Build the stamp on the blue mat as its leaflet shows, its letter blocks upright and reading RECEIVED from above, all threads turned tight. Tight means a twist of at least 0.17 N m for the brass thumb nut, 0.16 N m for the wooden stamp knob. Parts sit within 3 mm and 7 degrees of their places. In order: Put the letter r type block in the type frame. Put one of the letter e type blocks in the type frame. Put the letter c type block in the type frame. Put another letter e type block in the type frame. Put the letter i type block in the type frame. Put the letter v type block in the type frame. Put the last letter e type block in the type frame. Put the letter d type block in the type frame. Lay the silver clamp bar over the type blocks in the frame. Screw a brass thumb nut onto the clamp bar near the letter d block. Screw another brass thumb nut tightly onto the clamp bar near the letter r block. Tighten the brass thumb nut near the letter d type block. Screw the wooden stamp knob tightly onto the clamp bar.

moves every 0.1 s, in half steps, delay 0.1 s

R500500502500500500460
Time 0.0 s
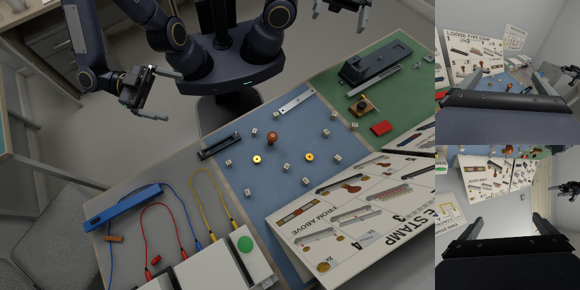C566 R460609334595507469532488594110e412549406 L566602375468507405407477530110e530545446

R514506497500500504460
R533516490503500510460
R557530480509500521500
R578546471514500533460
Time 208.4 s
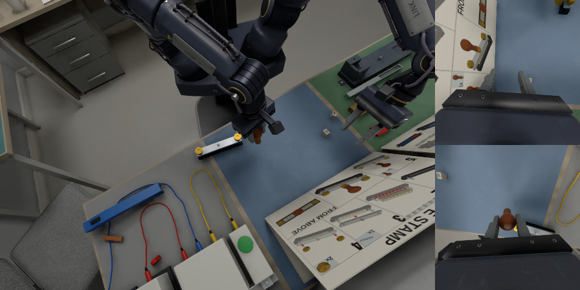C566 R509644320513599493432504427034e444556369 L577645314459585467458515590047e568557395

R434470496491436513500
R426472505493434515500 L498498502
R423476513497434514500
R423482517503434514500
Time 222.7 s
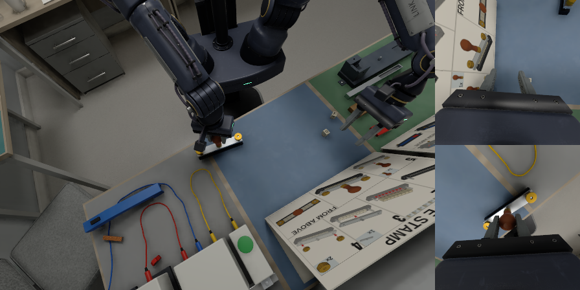C566 R482656323500600500405500531034e443553375 L577645314459585467458515590047e568557395

R498502502500610500500
R498504502500610500500
R498504502500612500500
R498504502500610500500
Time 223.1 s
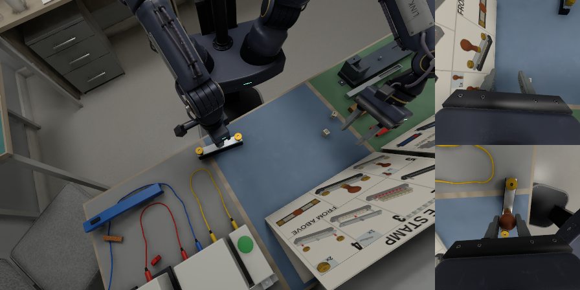C566 R482656323500600500459500591034e448552378 L577645314459585467458515590047e568557395

R498502502500612502500
R498500502500612502500
R498500502500586500500
R498500502498542500500
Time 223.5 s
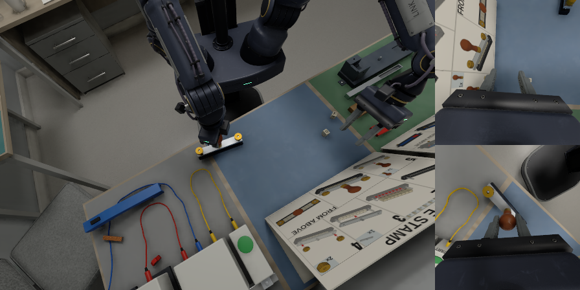C566 R482656323500600500539500592034e455551381 L577645314459585467458515590047e568557395

hold
hold
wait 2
R498500502500500500510
R498500502500500500509
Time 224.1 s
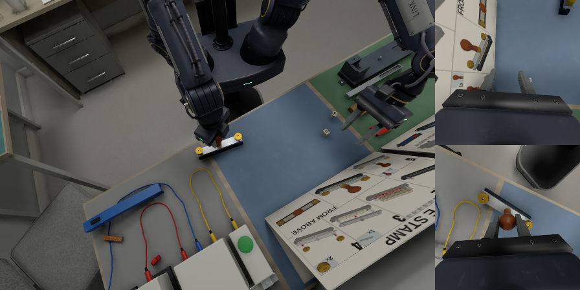C566 R482656323500600500555500583034e457551382 L577645314459585467458515590047e568557395

hold
hold
hold
hold
R500498500500486500500
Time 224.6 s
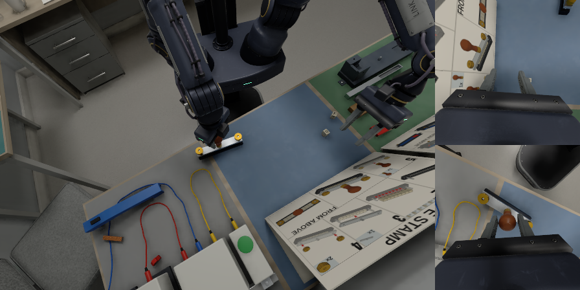C566 R482656323500600500555500583043e457551382 L577645314459585467458515590047e568557395

R500498500500464500500
R498500502500436500500
R498500502500408500500
R498498502500390500500
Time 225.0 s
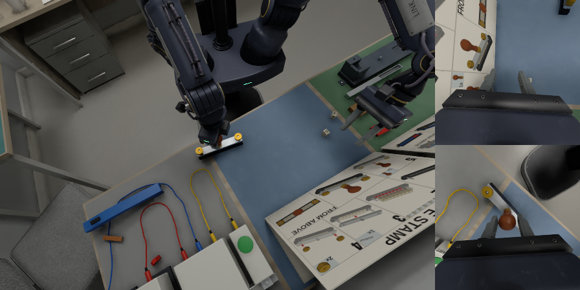C566 R482656323500600500523500597043e455551381 L577645314459585467458515590047e568557395

R498498500500388500500
R498498502500386500500
R498498502500384498500
R498498502500388498500
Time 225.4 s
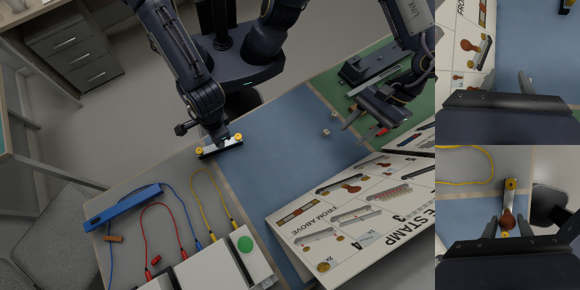C566 R482656323500600500442500581043e448552378 L577645314459585467458515590047e568557395

R498500500500386500500
R500500500500386500500
R500498502500384500500
R498498502500386500500
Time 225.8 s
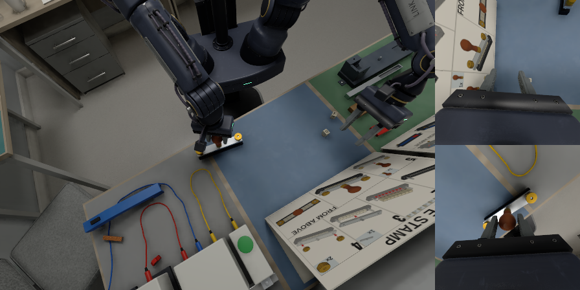C566 R482656323500600500400500509043e442553374 L577645314459585467458515590047e568557395

R498500502500388500500
R500500502500386500500
R500498502500386500500
R498498502500386500500
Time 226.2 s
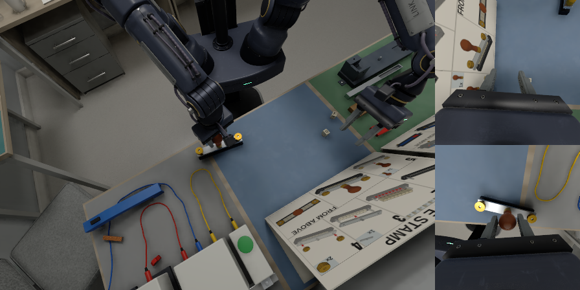C566 R482656323500600500428500431043e437555372 L577645314459585467458515590047e568557395

R498500502500386500500
R498500502500386500500
R498500502500388500500
R498498502500388500500
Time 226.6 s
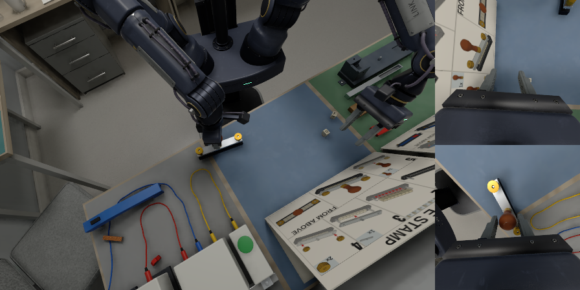C566 R482656323500600500505500400043e432557369 L577645314459585467458515590047e568557395

R500498500500386500500
R500500500500384500500
R498500502500384500500
R498498502500386498500
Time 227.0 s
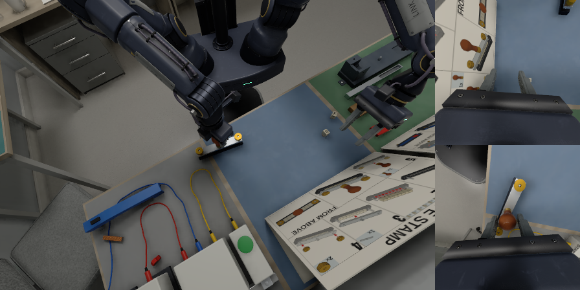C566 R482656323500600500578500438043e428560366 L577645314459585467458515590047e568557395

R500498502500384498500
R500500502500386500500
R500500502500388500500
R498500502500398500500
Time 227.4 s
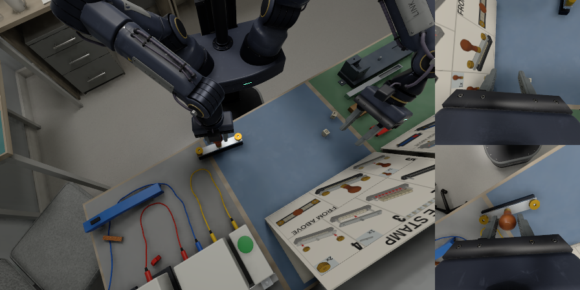C566 R482656323500600500598500520043e423563363 L577645314459585467458515590047e568557395

R498498502498424500500e483518485
R500498502500450500500
R498500500500480500500
hold
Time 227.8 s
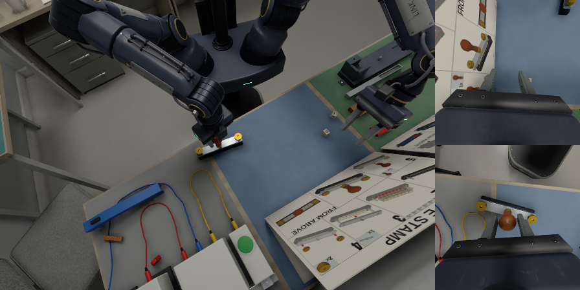C566 R482656323500600500576500564043e420567360 L576644314459585467458515590047e568556395

R498498502500500500500
hold
R500498502
hold
hold
R500500502
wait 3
